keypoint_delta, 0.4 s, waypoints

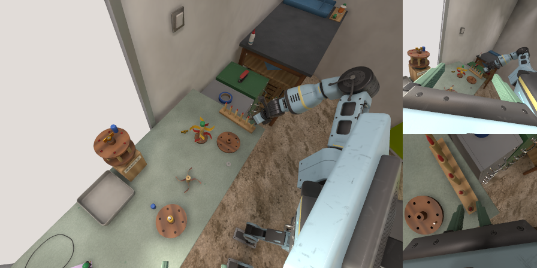R 354 865 612, -18 94 30, 84 -2 55, 28. L 9 460 -49, 6 12 99, 99 -10 -5, 110. Base. Camera 1757, 4 86 51, 100 -5 0

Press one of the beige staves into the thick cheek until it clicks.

R500512500499500500499500500 L500500500
